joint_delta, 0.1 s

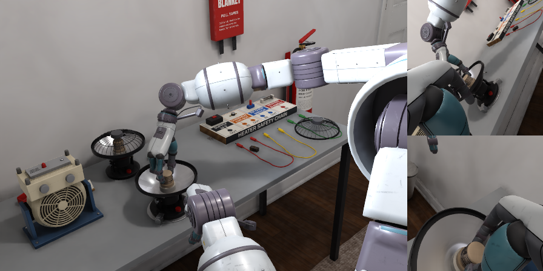R joints 91 17 -86 59 111 -64 -68, 791 53 898, -1 -1 -100, -18 98 -1, 17, tips 20 32 153, 23 84 155, 9 54 87. L joints 8 39 -5 135 40 -56 -19, 537 208 928, 42 -1 -91, -64 71 -31, 46, tips 22 -12 153, 21 -103 155, 9 -54 93. Torso joints 520. Base. Camera -63 813 1632, 59 -66 -47, -76 -64 -6

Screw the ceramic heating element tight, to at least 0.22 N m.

R519557447613431661756485t503517496i502482496m500500496 L500500500501498498501501t500501500i499500500m500500500 B500500500
